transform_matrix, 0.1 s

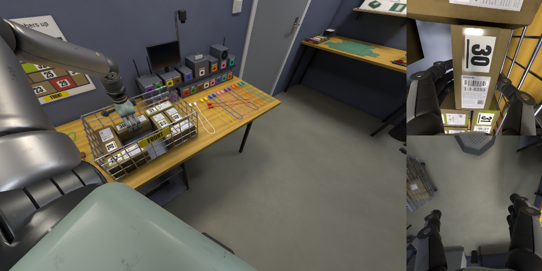R 439 -304 395, 0 0 -100, 48 88 0, 126, tips 0 -75 145, 23 74 147, 0 74 147, -23 74 147. L 423 626 84, -1 1 -100, 40 92 1, 72, tips 0 48 145, 23 -42 146, 0 -42 146, -23 -42 147. Base. Head 29 49. Camera 123 39 616, 58 32 -75, 48 -88 0
right matrix: -0.877 0.480 -0.004 0.439 0.480 0.877 0.002 -0.304 0.004 0.000 -1.000 0.395; gripper: 0.126; thumb: 0.000 -0.075 0.145; index: 0.023 0.074 0.147; middle: 0.000 0.074 0.147; ring: -0.023 0.074 0.147
left matrix: -0.918 0.396 -0.011 0.423 0.396 0.918 0.012 0.626 0.014 0.007 -1.000 0.084; gripper: 0.072; thumb: 0.000 0.048 0.145; index: 0.023 -0.042 0.146; middle: 0.000 -0.042 0.146; ring: -0.023 -0.042 0.147
base: 0.000 0.000 0.000
head: 0.500 0.849

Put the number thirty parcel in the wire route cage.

right matrix: -0.877 0.480 -0.004 0.439 0.480 0.877 0.003 -0.304 0.005 0.000 -1.000 0.395
left matrix: -0.918 0.397 -0.007 0.423 0.397 0.918 0.013 0.627 0.012 0.010 -1.000 0.078; gripper: 0.057; thumb: 0.000 0.033 0.143; index: 0.023 -0.033 0.146; middle: 0.000 -0.032 0.146; ring: -0.023 -0.034 0.146
